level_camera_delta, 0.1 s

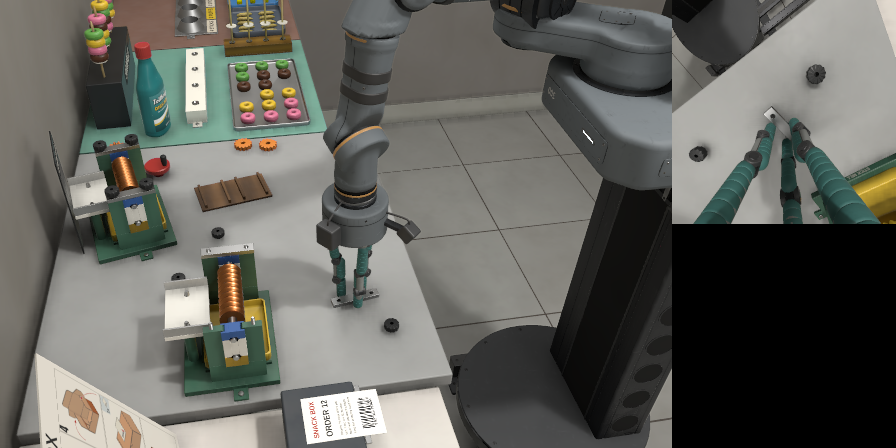R 29 807 799, 0 100 0, 32 -1 -95, 26. Base. Camera 821, 0 64 77, 100 0 0

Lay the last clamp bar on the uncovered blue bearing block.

R500496500500500500494
